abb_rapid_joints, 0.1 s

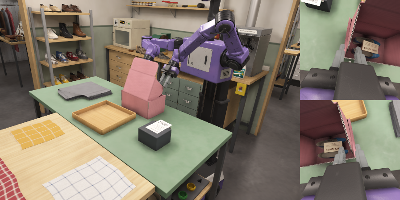R joints 91 71 89 138 -103 -81 88, 482 -190 183, 64 12 -76, 17 -99 -2, 28. L joints 139 6 56 124 -77 -75 148, 442 17 183, 63 12 -76, 21 -98 2, 28. Torso joints 779. Base. Camera 1216 920 607, -55 -73 -41, -81 59 5
T_ROB_R: MoveAbsJ [90.9,71.2,88.5,138.2,-102.7,-80.7,88.2], vmax, fine, tool0;
T_ROB_R: g_MoveTo 28.0;
T_ROB_L: MoveAbsJ [139.2,5.8,55.7,123.8,-76.8,-74.6,147.6], vmax, fine, tool0;
T_ROB_L: g_MoveTo 28.0;
Set_torso [779.0];
Set_base [0.0,0.0,0.0];

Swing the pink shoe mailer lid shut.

T_ROB_R: MoveAbsJ [94.4,73.9,94.1,134.1,-83.1,-83.1,69.7], vmax, fine, tool0;
T_ROB_L: MoveAbsJ [139.7,16.1,60.5,124.5,-69.2,-74.4,128.0], vmax, fine, tool0;
Set_base [0.1,0.0,0.0];
